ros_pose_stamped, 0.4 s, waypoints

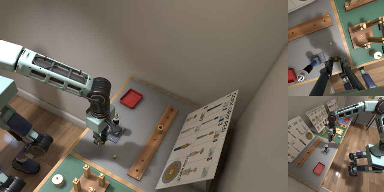R 600 4 103, 0 1 -100, -24 -97 -1, 24. Base. Camera 828 -483 963, -12 66 -74, 95 29 11
pose: {position: {x: 0.6000, y: 0.0036, z: 0.1026}, orientation: {x: -0.993, y: 0.122, z: 0.000, w: 0.003}}
gripper: {position: 0.0243}
base: {forward: 0.0000, left: 0.0000, turn_left: 0.000}

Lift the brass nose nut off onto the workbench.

pose: {position: {x: 0.5989, y: -0.0036, z: 0.0349}, orientation: {x: -0.976, y: 0.218, z: -0.002, w: 0.001}}
gripper: {position: 0.0130}
base: {forward: 0.0001, left: 0.0000, turn_left: 0.000}
